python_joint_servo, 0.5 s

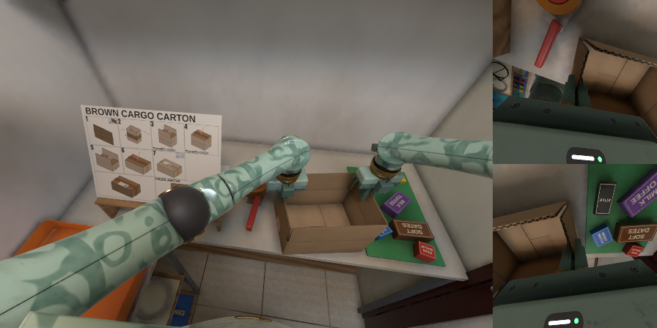R joints 83 38 -120 67 116 -66 -142, 506 -333 155, -2 -2 -100, 15 -99 2, 3. L joints 52 -16 -55 42 65 -104 -92, 472 -72 155, 0 -1 -100, 14 -99 1, 3. Torso joints 516. Base. Head 5 49. Camera 100 6 732, 66 6 -75, 9 -100 0
right.servo_j([1.445, 0.665, -2.094, 1.162, 2.025, -1.157, -2.485])
right.gripper.move(0.003)
left.servo_j([0.909, -0.288, -0.955, 0.726, 1.132, -1.811, -1.608])
left.gripper.move(0.003)
torso.move(0.516)
base.move(0.000, 0.000, 0.000)
head.move(0.086, 0.847)

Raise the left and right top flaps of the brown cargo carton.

right.servo_j([1.444, 0.666, -2.092, 1.162, 2.024, -1.156, -2.487])
right.gripper.move(0.018)
left.servo_j([0.910, -0.290, -0.955, 0.721, 1.131, -1.809, -1.608])
left.gripper.move(0.016)
